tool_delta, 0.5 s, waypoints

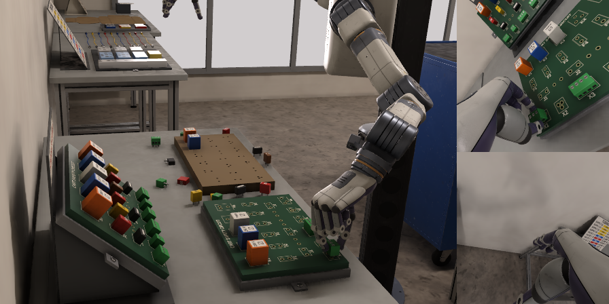R -144 227 1930, 0 100 0, -99 0 17, 96, tips 15 -12 123, 21 106 124, 4 106 125, -13 107 122, -28 104 102. L 207 503 906, 5 98 -18, 96 0 28, 5, tips 15 -33 124, 16 -60 125, 7 -45 63, -10 -42 56, -22 -42 51. Base. Camera 554, 1 35 94, 100 -4 0

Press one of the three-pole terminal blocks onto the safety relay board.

L502500508500500500495t502486496i502513495m500500500r500500500l500500500 B500500500
